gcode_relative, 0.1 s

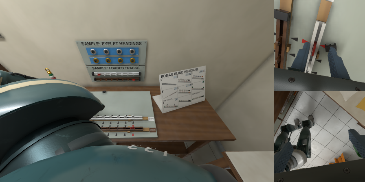R 267 -329 491, 0 0 -100, 0 -100 0, 110. L 128 550 94, 0 0 -100, 73 68 0, 37. Base. Head 40 43. Camera 93 53 614, 56 47 -68, 64 -77 0

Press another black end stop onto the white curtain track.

T2 G91 G1 X7.9 Y2.6 Z-0.2 A0.0 B0.0 C6.0 S36.7
